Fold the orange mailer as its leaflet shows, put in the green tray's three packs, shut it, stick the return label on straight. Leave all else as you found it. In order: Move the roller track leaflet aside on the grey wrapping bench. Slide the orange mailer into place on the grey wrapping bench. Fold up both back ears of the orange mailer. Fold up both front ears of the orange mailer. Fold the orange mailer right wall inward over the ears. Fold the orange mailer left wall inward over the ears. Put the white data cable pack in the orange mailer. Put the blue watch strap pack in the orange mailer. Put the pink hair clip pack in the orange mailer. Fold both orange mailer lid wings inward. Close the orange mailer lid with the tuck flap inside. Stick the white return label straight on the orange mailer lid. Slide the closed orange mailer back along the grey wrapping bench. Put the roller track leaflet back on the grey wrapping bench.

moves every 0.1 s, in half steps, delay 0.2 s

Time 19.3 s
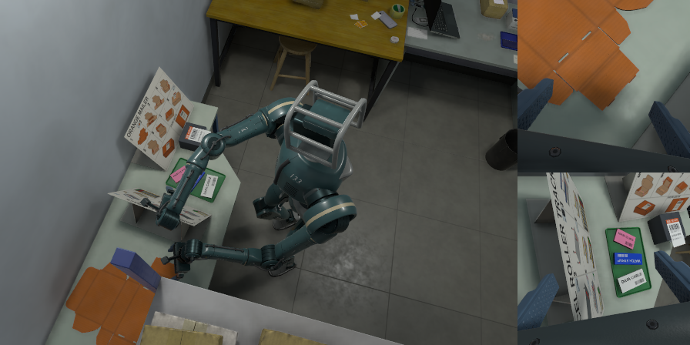C563 R422838381471576558529450581110e474787417 L430881328451587491482500598110e532851332

B527503498
B518502498
B510501499
hold
hold
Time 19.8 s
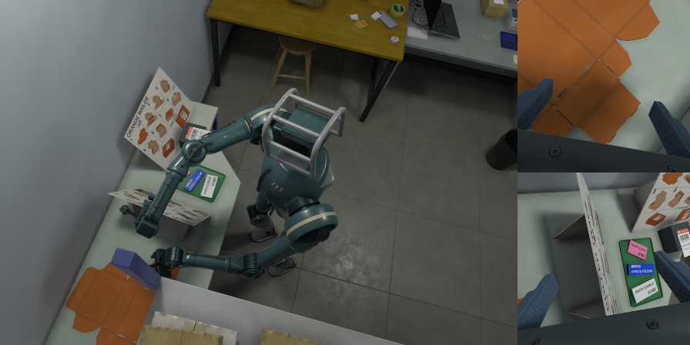C563 R408838375472576558530450581110e458787410 L415881322451587491483500599110e515851324

hold
hold
hold
R500522506500500500460 L499520498500500500466
R501546513500498500460 L499540496
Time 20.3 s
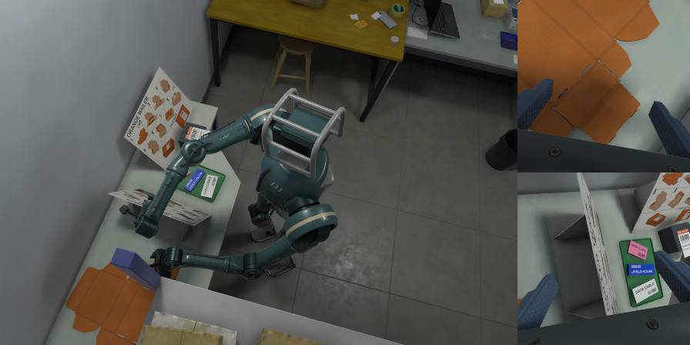C563 R408838375471576558530450581110e457787410 L415881322451586491483500598110e514851324

R498556516500498500460 L499548496
R498554516498498501460 L499546496
R501550515498498501460 L500546496
R502548516500498500460 L500546496
R505544518500500500460 L499546496500498500500
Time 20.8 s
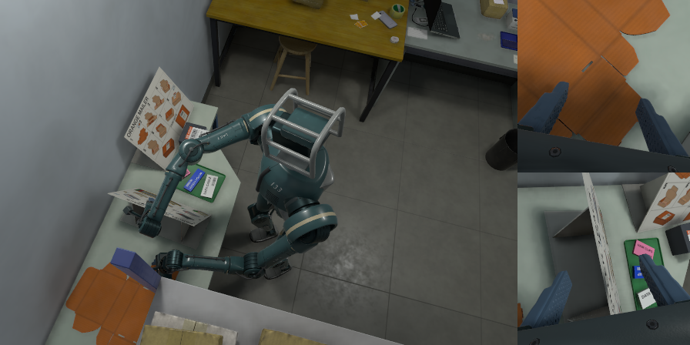C563 R408850378470577557529451582073e454792414 L414892321451587491483500598076e516852325

R506540521500500500464 L499546496
R506538521e491510516 L499546498
R507536519 L501544497
R504522511 L501526497
hold
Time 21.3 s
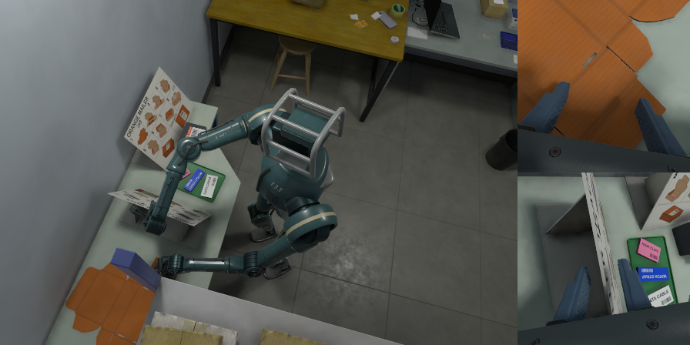C563 R409861384470577557528450582028e452797419 L414905320451587491482500598076e516853326

hold
R502498499500500500476
hold
hold
hold
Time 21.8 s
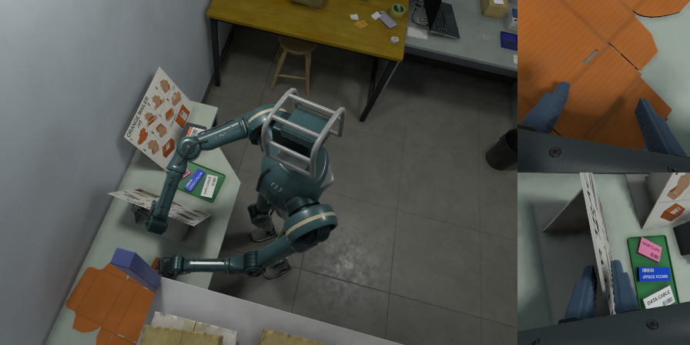C563 R410863385470577557528450582013e452798420 L414907319451587491482500598076e516853327

hold
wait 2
R498496501
R498492501
R498488501
R500488500
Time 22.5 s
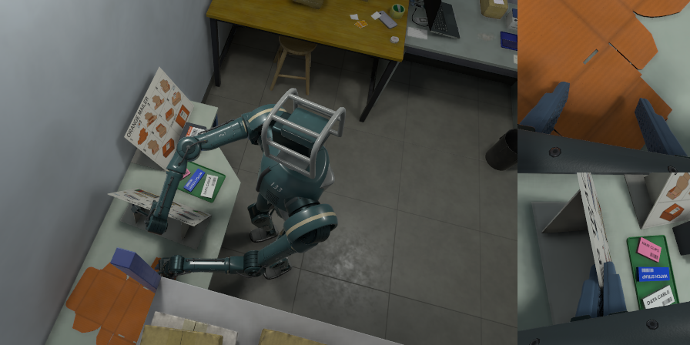C563 R409863385470577557528450582003e451797420 L414907319451587491482500598076e516853327

hold
R502496499
hold
R500498500
R500494500503498501500
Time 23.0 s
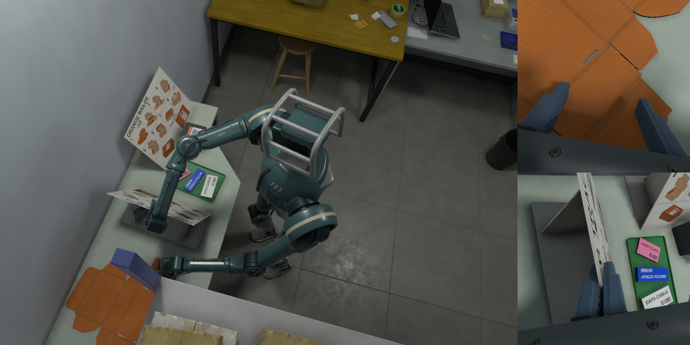C563 R409861384470577556528451582003e451797421 L414907319451587491482500598076e516853327

R499480496501486502500 L500502500
R496464495500472500500
R496468495500464500500 L500502500
R499484496502464499500 L500502500
R497496497502466499500 L500504500
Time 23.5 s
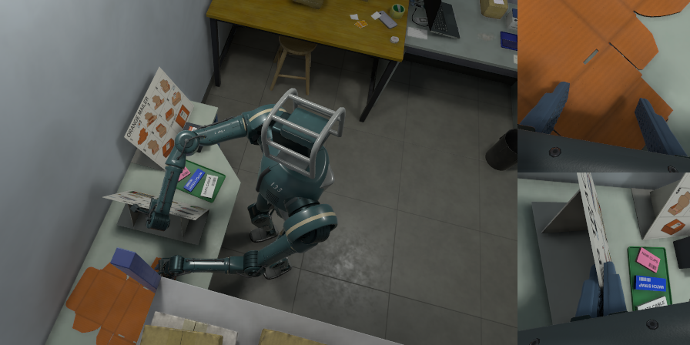C563 R409856384460577550513451586003e449792426 L414907319451587491482500598076e516853327

R494498496500466500500e494480528 L500504500
R495498498500466500500
R494496500502466499500 L500502500
R492498501502466499500 L500504500
R490500502500464500500
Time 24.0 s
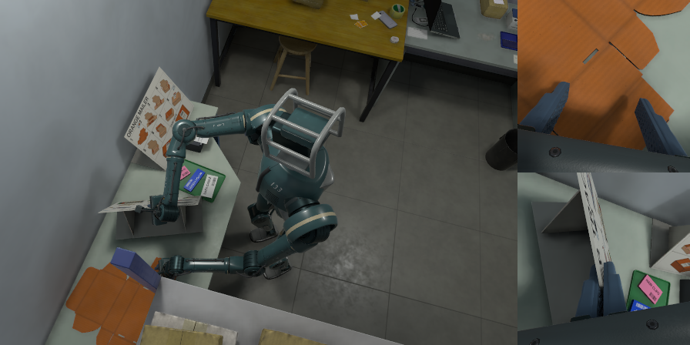C563 R408855383447577536487451586003e448788432 L414908319451587491482500598076e516853327

R489498504500464500500 L500502500
R488498507502466499500e497486542 L500502500
R484498508502466499500e499482541 L502502499
R479498508500466500500 L500502500
R476498511501466502500 L500504500
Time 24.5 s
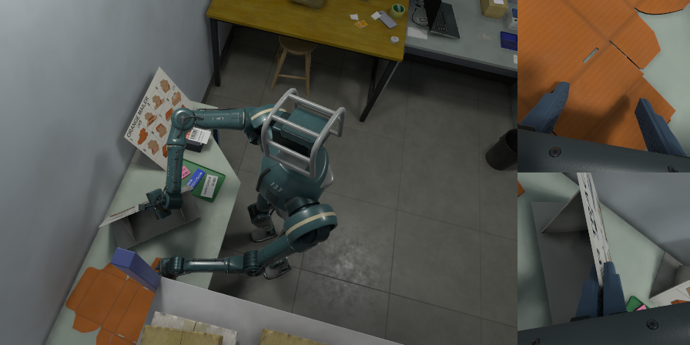C563 R404855384438577514455451575003e446784445 L414909319451587491482500598076e516853327

R474500516501464502500 L500504500
R470498518500464500500
R469498519500466500500 L502506499
R466498522501466502500e508496553 L500522500
R463498527503466501500e510496554 L500536500
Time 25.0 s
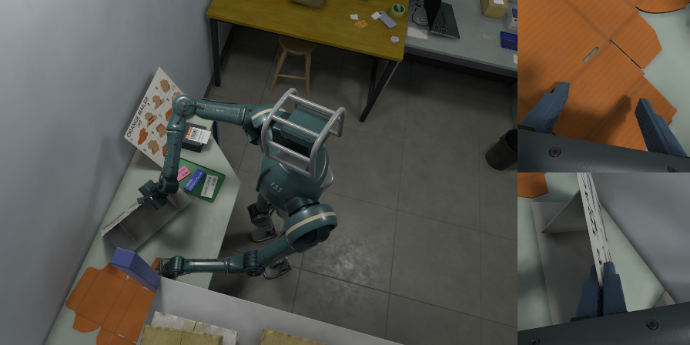C563 R398855387436577494435451558003e446783457 L414910319451587491482500598076e516853327

R457498534502466499500e512496553 L500528500
R455500534500466500500e514494546 L500514500
R455498534501464502500e514494542 L502514499
R458498531503466501500e510498531 L502518499
R471498520501480502500e504500516
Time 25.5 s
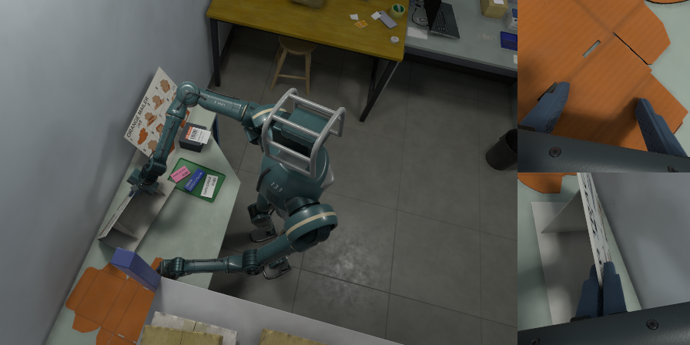C563 R386855396443577471418451530003e449783473 L414915319450586491482500598076e515853328

Re502500506
hold
hold
hold
hold
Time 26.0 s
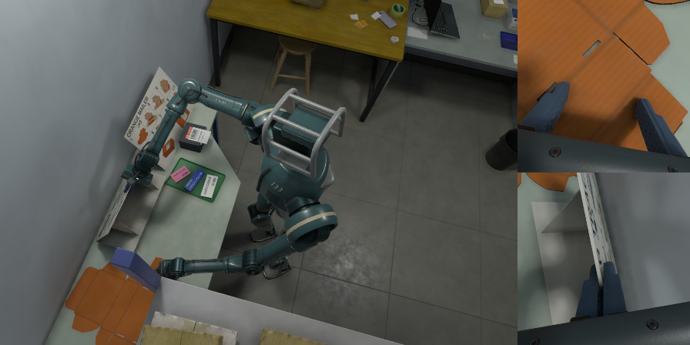C563 R383855399446577466416450523003e450783475 L414915319449586491482499598076e514852328

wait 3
L510518515499498496500
L516518535
R497500499 L519518549500496496500
L519518550500496496500
L517518556499494496500
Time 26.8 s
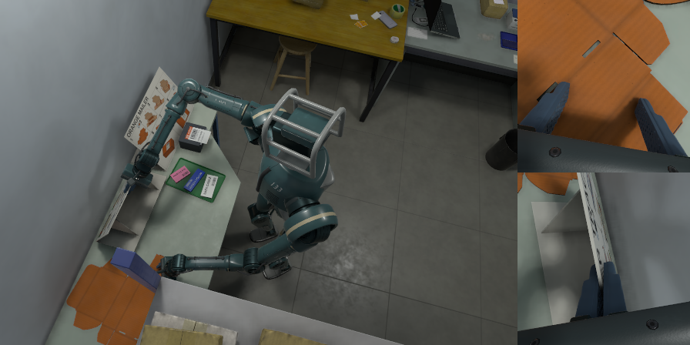C563 R382855399446577466416450522003e450783475 L415915325450586490480499598076e516854331

L515518561499494496500
L514518565500494496500
L514518570500492496500
L512518570500492496500
L514518570500492496500
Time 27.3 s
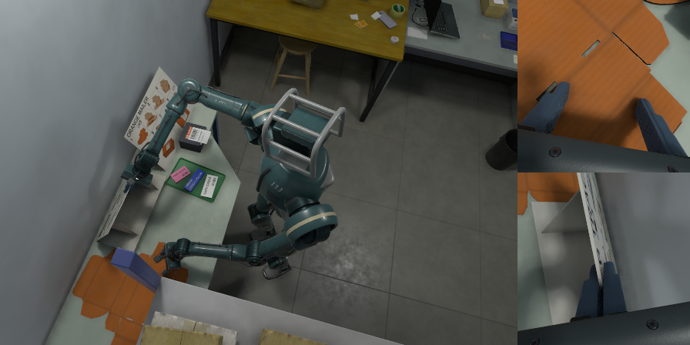C563 R382855399446577466416450522003e450783475 L417915339450586488475499597076e518857337

L512518570500490496500
L513518568499490496500
L513518568500492496500e492490535
L512514560500494496524e488490520
L508494521500500496500e496498495
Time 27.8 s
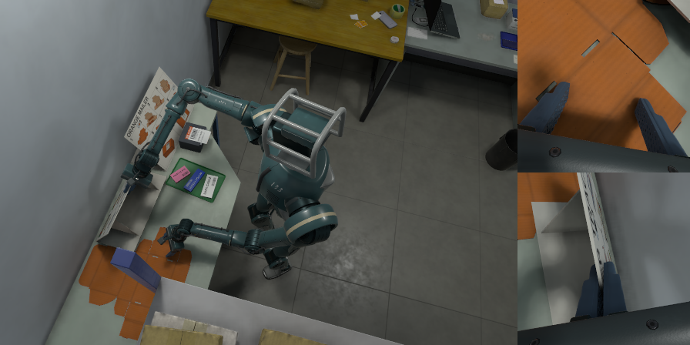C563 R382855399446577466416450522003e450783475 L419915359452586483466499594076e517855350

L503476473500508496500e504506471
R500498500 L492474435500518496500
L490488414500524496500
L489498404500526494500
L486498403500526494500
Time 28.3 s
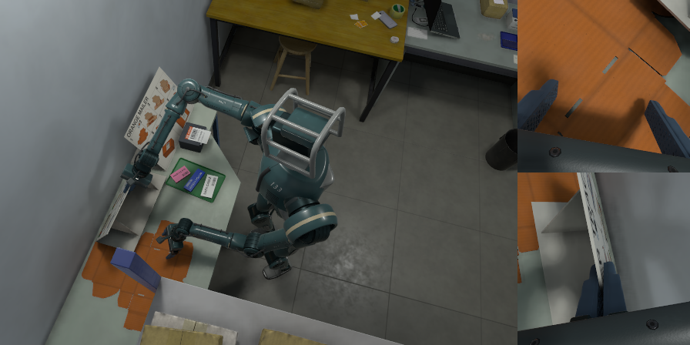C563 R382855399446577466416451522003e450782475 L419911353453587487474500596100e517856345

L487498404500526496500
L490502407500526496500
L493514432500520496500
L496526456499512498500
L499530481
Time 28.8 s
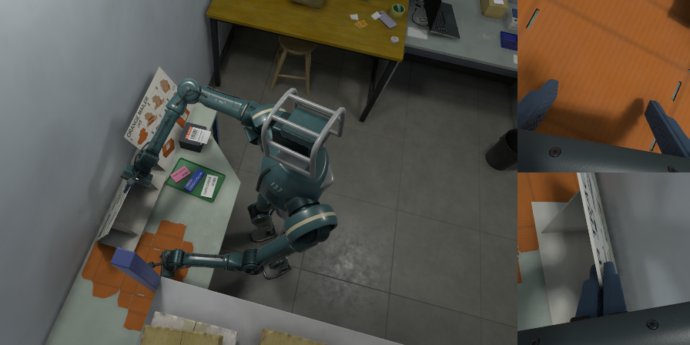C563 R382855399446577466416451522003e450782475 L416911328455590499498500600100e515852328

L500526494
L504522499499500498500
hold
R497502499500498500500
hold
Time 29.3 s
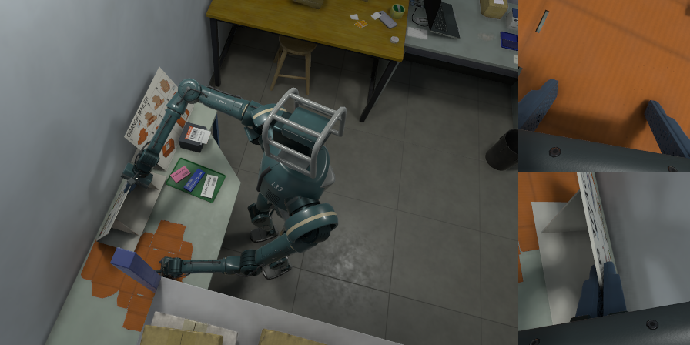C563 R383855399446577466416450523003e450782475 L415915325455589502501499600100e512850326

hold
L515522522497496497500
L526522546499492496500
L532522561499488496500
L535522562499486496500
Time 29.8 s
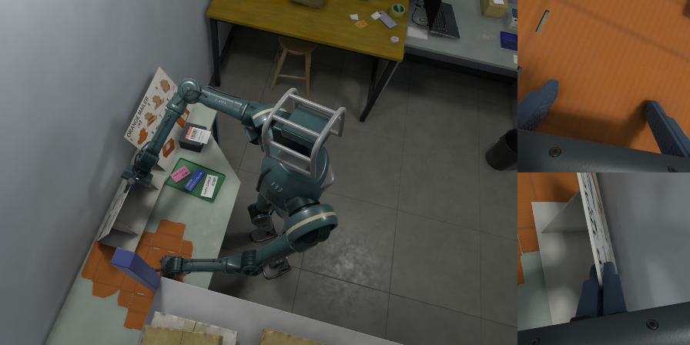C563 R382855399446577466416451522003e450783475 L416915329455589500499499600099e515852328

L535522562499482496500
L534522560499478496500
L534522560500478494500
L534522560500478494500
L535522557500476496500
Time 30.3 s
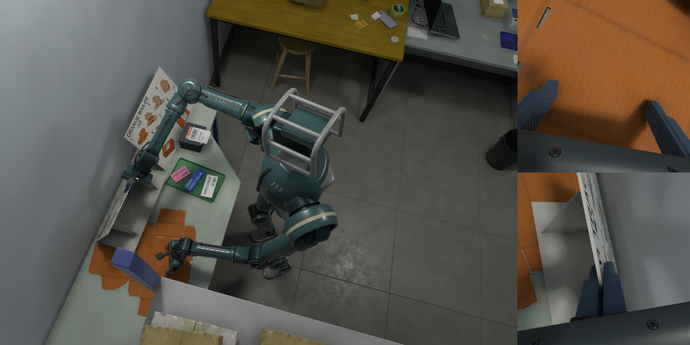C563 R382855399446577466416451522003e450783475 L422915342454589493484499599100e520858335

L537520550500474496500
L539520541500472496500e514508525
L540522532502472495500e510506509
L541522523502472495500e510506503
L541522518502470495500e510506503
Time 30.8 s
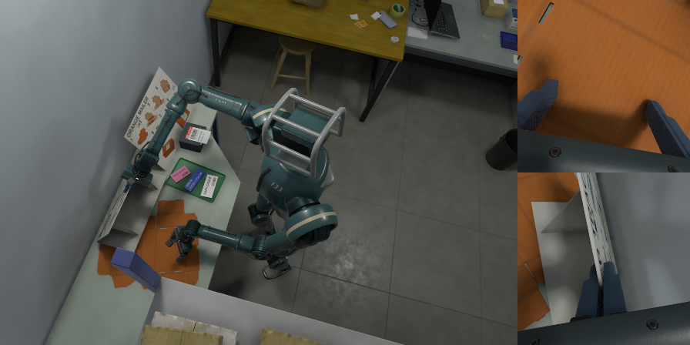C563 R382855399446577466416451522003e450783475 L430915355457589483462500592100e524861344

L544522513502470495500e512506498
L545522504503472497500e515508494
L547522495503472497500e522510496
L551522487505470496500
L550522481505470496500
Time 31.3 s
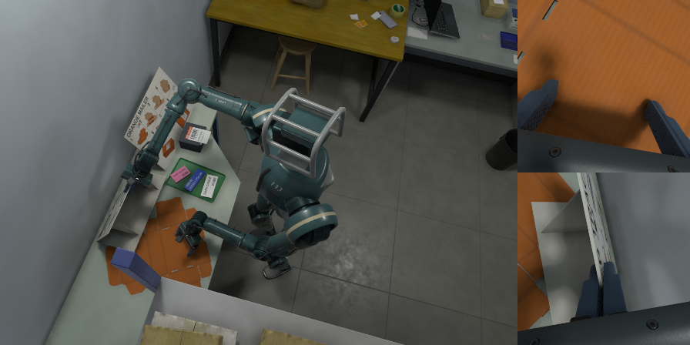C563 R382855399446577466416451522003e450783475 L438915358463589473441500581099e527862344

L548522479503470497500e528514494
L535522484504480499500e517510489
hold
hold
hold
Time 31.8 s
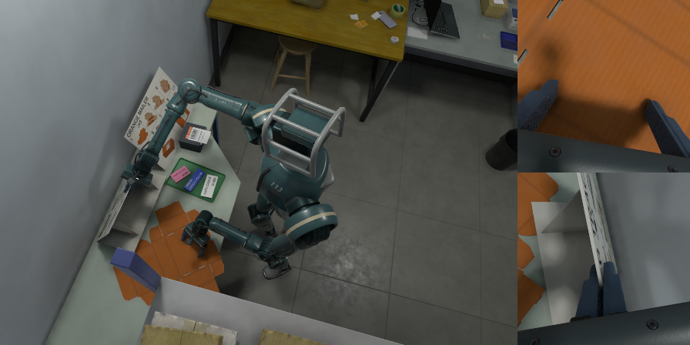C563 R382855399446577466416451522003e450783475 L447915355469589466426500568099e532865343

R494504507 L512522498504490499500
R491508516 L515522499504484499500
R491510521 L515522499504482499500
R490508519500498500500 L515522499504482499500e500500500
R488508518 L515522499504482499500e496498495
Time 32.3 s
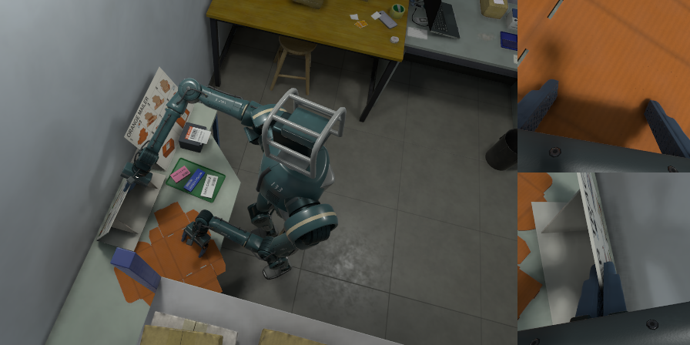C563 R382856401446577465416451522003e450783476 L448915355471589465423500564100e532865344

R488510520501498502500 L515522499504482499500e497498497
R490510519e504516516 L516522498504480499500e497500499
R492508518e505520518 L515522499504480499500e499500498
R494504511 L512522498
hold
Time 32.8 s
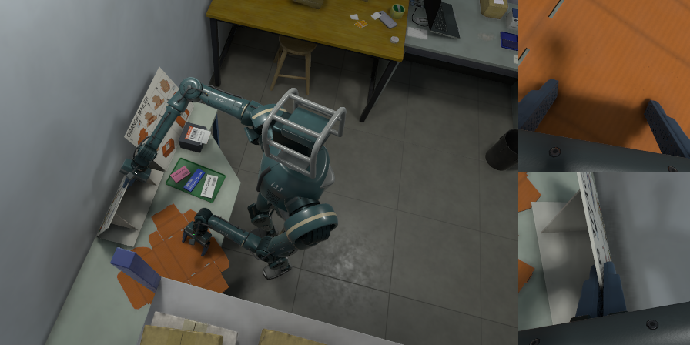C563 R379859407446577465416450520003e451787480 L450915355477589462415500552100e529863343

R497500499
hold
R497502499500498500500 L507520497502494499460
R499508498 L507508497
R497516499 L508494499
R498518501 L506478498
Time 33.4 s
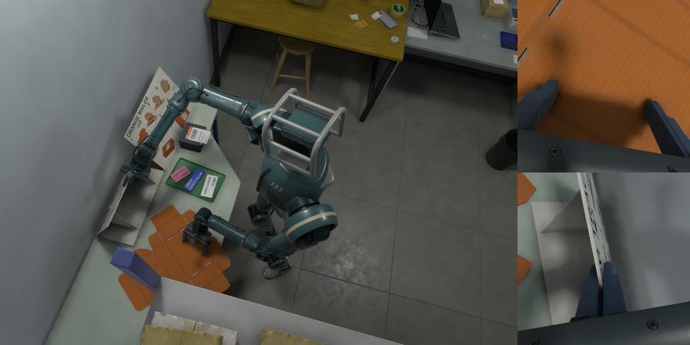C563 R379859407447577464415450520003e451787480 L450915355478589461414501551096e529863343

R500514500 L500466500
R502508499 L501464502
R502506499500500500515 L500468496501500502460
L502480465502506499460
R503500501497500499500 L503492435501514497460
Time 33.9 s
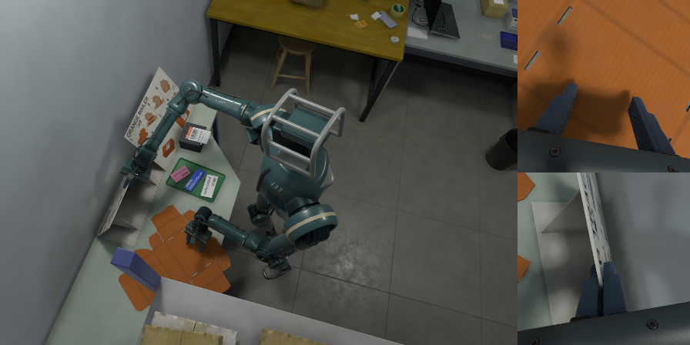C563 R378863407446577465416450519003e451789479 L451909355479590462413500549060e529864343

R514478497 L505498419500516496460
R525454493 L504500417500516496460e520498434
R531444492 L504500417501516497500e519494433
R535450491500502500482 L503500419501516497500
R550468481500512500500 L504500417501516497500
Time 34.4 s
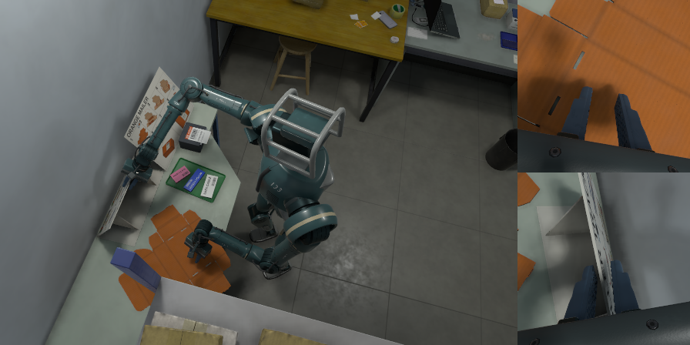C563 R381858407447577464415451520018e452787482 L452906338476591465419501559023e534864330

R566490470500522500500 L505500419501516497500
R576502464500526500500 L505500419500516496500
R578508463502528499500 L504500417500516496500
R579508465500530500500 L502500418501516497500
R575508467500528500500e481500451 L503500424501514497500
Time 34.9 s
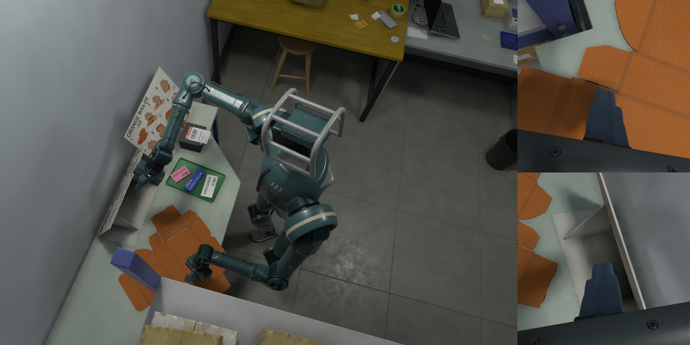C563 R397851401442577471419451531000e453783483 L453905316474592471429502571000e540862314

R545506478500518500500e487496466 L503498452501508497500
hold
R501502502
hold
L500502500
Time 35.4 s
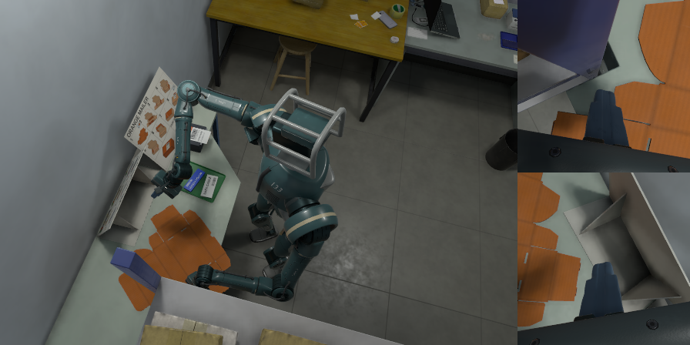C563 R411853394438576483426450546000e449784474 L454905301473593474437503578000e543858305

hold
R500500500
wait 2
R499500498
R496498491
R489496478496498501500e496512489
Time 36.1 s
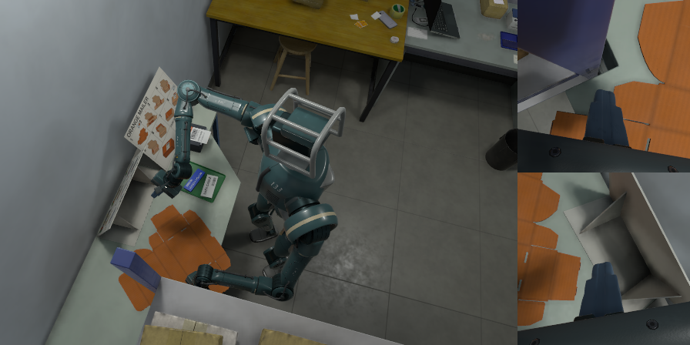C563 R411853394438577483426450546000e449783474 L454905301473593474437503577000e543858306

R482494464495496504500e493522481
R474492450493496505500e490532474
R468490439491498504500e489540466
R463490433488498502500e490550463 Le500496496
R460492430485500501500e492562458
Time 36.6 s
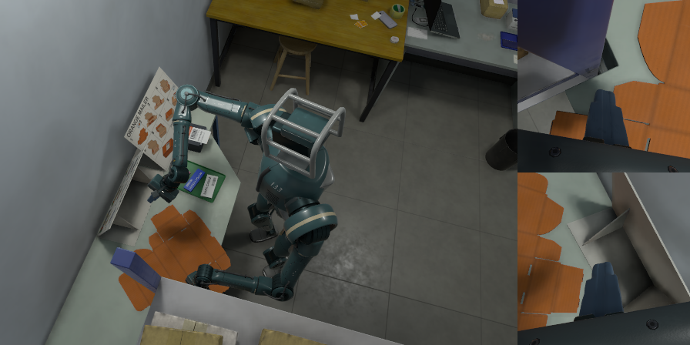C563 R408851387437575479426450546000e448788469 L454905301473593474437503577000e543858306

R459498432485502499500e496566456
R460510440484506498500e502576454
R457522450484510493500e508582454
R458540465485512489500e515584456
R463560482487516484500e524590456
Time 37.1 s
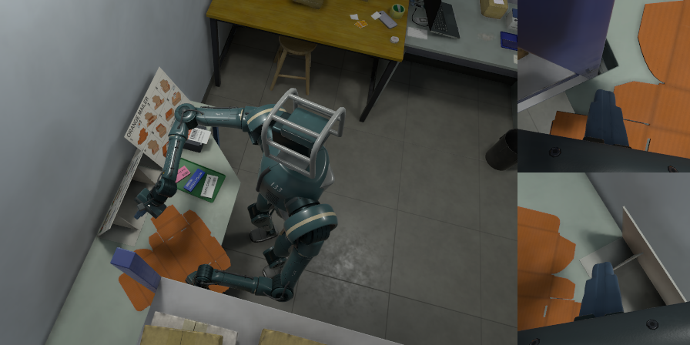C563 R397850368437572471427457553000e446804458 L454905301473593474437503577000e543858305

R470580499489518478500e530586461
R479598512492520473500e536580465
R494612524494520472500e539576468
R510620531497518471500e541570473
R519620533498516473500e541562478
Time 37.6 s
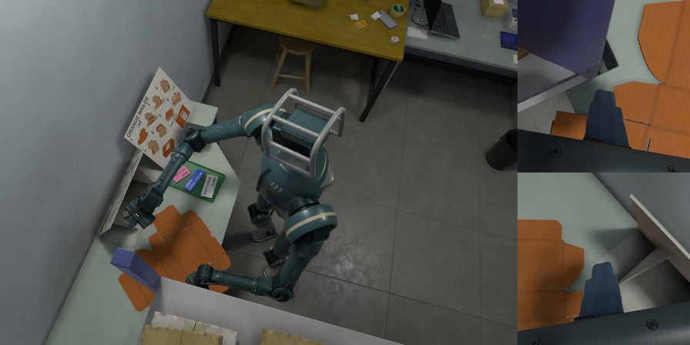C563 R388868364446579472430476568000e453827446 L454905301473593474437503577000e543858305

R527610532499514475500e538552481
R532594528502512478500e533540485
R530574523502508482500e525528488
R523550515501504487500e517518494
R512522508500502494500e507508497
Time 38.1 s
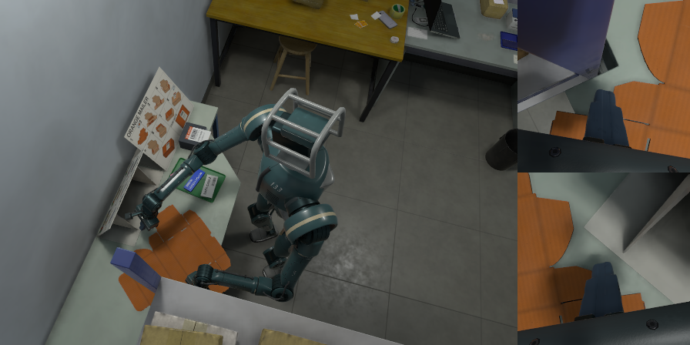C563 R393898373464591478437493578000e463842440 L454905301473593474437503577000e543858305

R503506503
hold
hold
R500504500 L500504500
R500516500e500516500 L500516500e500518500
